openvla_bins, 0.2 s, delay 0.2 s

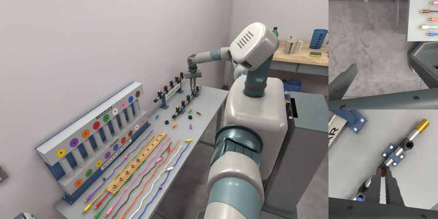R 240 -166 1595, 9 82 57, 100 -9 -3, 11. L -235 441 482, 9 82 57, 40 -55 73, 128. Base. Camera 876, -9 -82 -57

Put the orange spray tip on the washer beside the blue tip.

128 128 128 128 128 128 45 128 128 128 128 128 128 255 128 128 128
